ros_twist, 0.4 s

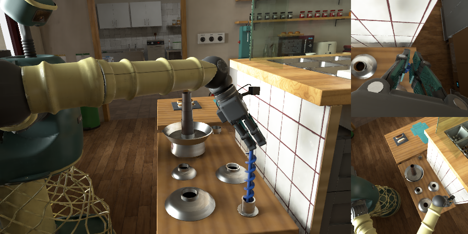R 825 -473 244, 50 -17 -85, -32 -95 0, 10. Camera 552 -1090 541, 7 94 -32, 99 -9 -4

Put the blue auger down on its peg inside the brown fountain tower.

twist: {linear: {x: 0.000, y: 0.001, z: 0.063}, angular: {x: 0.00, y: 0.00, z: 0.00}}
gripper: {position: 0.000}
